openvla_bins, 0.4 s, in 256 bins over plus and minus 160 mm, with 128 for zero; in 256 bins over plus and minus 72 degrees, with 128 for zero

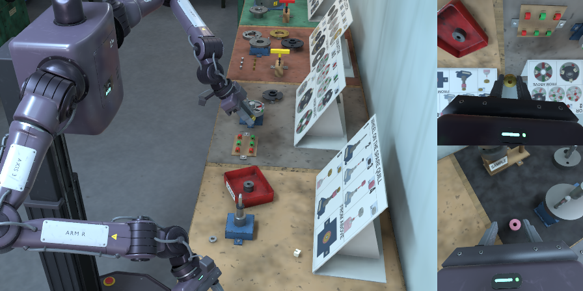R 1 389 1178, 53 84 16, -57 49 -66, 55. L 104 -90 1688, 62 64 45, 15 -66 74, 27. Base. Camera 1082, -1 -82 -57

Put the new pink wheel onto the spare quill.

124 140 124 128 130 131 128 128 128 128 128 128 128 0 128 128 128
